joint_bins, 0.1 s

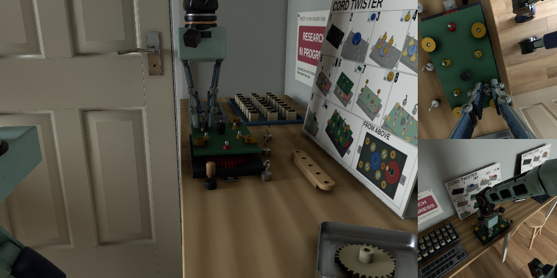R joints -30 19 -12 110 6 52 105, 445 153 68, 0 1 -100, -100 0 0, 17. Torso joints 283. Base. Camera 401 -610 261, 7 95 -30, 100 -8 -2

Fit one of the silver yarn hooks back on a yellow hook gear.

128 129 128 128 128 126 128 0 128 128 128 128
